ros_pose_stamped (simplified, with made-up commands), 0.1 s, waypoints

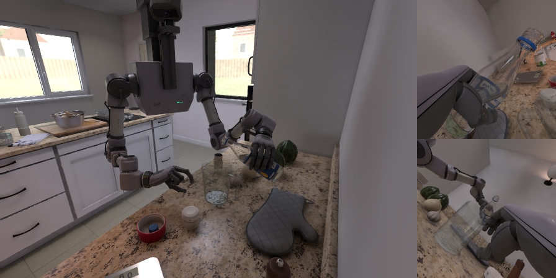R 431 -75 1048, 55 64 -54, 19 53 83, 37, tips 15 20 124, 23 73 125, 5 73 126, -11 41 66, -27 37 59. L 584 118 1145, 24 -51 -83, -68 52 -52, 39, tips 16 -16 123, 23 -70 124, 5 -71 125, -13 -77 122, -35 -82 109. Base. Camera 1023 -336 1467, -81 49 -33, 52 85 0
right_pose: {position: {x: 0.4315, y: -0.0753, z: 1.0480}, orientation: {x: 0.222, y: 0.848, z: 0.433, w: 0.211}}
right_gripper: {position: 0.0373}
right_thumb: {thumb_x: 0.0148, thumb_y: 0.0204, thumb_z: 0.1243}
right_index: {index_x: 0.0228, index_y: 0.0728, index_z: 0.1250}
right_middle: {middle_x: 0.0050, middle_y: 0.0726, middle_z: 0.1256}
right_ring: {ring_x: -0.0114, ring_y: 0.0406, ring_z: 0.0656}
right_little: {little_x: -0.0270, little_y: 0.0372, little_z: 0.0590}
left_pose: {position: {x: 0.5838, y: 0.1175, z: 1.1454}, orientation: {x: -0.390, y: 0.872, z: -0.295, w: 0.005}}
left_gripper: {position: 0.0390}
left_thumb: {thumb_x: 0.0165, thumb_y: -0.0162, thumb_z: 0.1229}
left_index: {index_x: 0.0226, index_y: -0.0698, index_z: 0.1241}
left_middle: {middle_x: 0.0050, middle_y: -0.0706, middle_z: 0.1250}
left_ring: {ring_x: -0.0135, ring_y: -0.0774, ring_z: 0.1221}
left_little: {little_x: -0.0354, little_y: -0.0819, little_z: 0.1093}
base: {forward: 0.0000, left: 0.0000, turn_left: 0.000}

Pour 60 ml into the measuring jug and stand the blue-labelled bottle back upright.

right_pose: {position: {x: 0.4320, y: -0.0754, z: 1.0482}, orientation: {x: 0.221, y: 0.848, z: 0.433, w: 0.211}}
right_gripper: {position: 0.0379}
right_thumb: {thumb_x: 0.0147, thumb_y: 0.0204, thumb_z: 0.1243}
right_index: {index_x: 0.0232, index_y: 0.0720, index_z: 0.1250}
right_ring: {ring_x: -0.0115, ring_y: 0.0405, ring_z: 0.0657}
right_little: {little_x: -0.0272, little_y: 0.0371, little_z: 0.0591}
left_pose: {position: {x: 0.5885, y: 0.1101, z: 1.1691}, orientation: {x: -0.399, y: 0.866, z: -0.300, w: -0.034}}
left_gripper: {position: 0.0238}
left_thumb: {thumb_x: 0.0172, thumb_y: -0.0479, thumb_z: 0.1153}
left_index: {index_x: 0.0206, index_y: -0.0518, index_z: 0.1200}
left_middle: {middle_x: 0.0050, middle_y: -0.0611, middle_z: 0.1219}
left_ring: {ring_x: -0.0135, ring_y: -0.0729, ring_z: 0.1214}
left_little: {little_x: -0.0303, little_y: -0.0805, little_z: 0.1096}
